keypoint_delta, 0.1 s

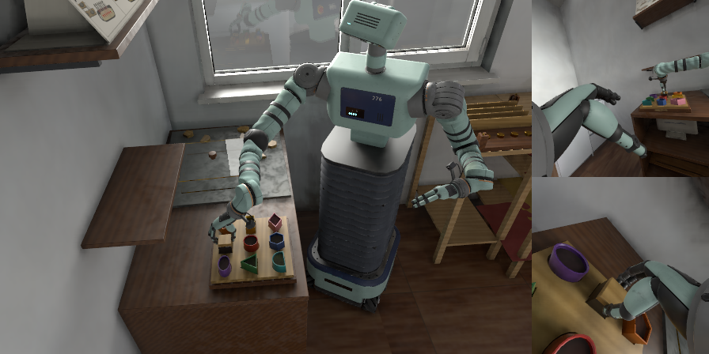R -190 930 827, 0 100 0, -100 0 -5, 37, tips 13 13 105, 20 63 105, 6 63 106. L 442 842 878, -78 62 11, 52 53 67, 81, tips 13 10 103, 18 -89 104, 3 -90 105. Base. Camera 1005, -4 63 78, 100 6 0

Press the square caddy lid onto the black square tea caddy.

R500507500486500500516501501t503530491i498484496m500486496 L500500500500500500500500500
